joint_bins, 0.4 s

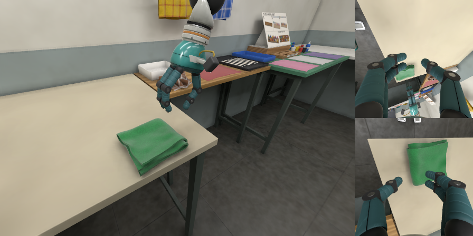R joints 92 70 -104 99 113 -49 -55, 460 -229 878, 1 30 -95, -2 95 30, 48, tips 0 -33 145, 12 32 147, -12 32 147. L joints 117 64 -129 119 -105 18 83, 457 138 925, 32 -39 -86, 94 2 34, 30, tips 0 24 146, 12 -23 147, -12 -23 147. Torso joints 486. Base. Head -33 34. Camera 182 -48 1061, 69 -45 -56, -55 -84 0

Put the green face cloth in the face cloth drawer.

119 113 125 118 125 137 124 96 128 128 128 128 128 128 128 128 128 127 127 128 127 128 127 128 61 128 128 128 128 128 128 128 128 128 129 128 128 128 128 128
